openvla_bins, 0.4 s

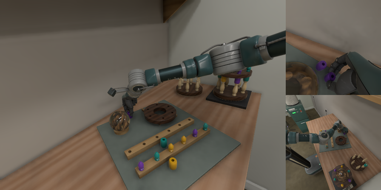R -66 87 698, 9 90 44, -46 -35 82, 18, tips 15 30 125, 24 63 126, 6 63 125, -10 40 61, -21 39 55. Base. Camera 421, -9 -89 -44

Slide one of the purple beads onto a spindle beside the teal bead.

145 92 124 128 135 131 9 129 129 128 127 127 128 128 128 128 128 128 126 127 129 126 128 128 128
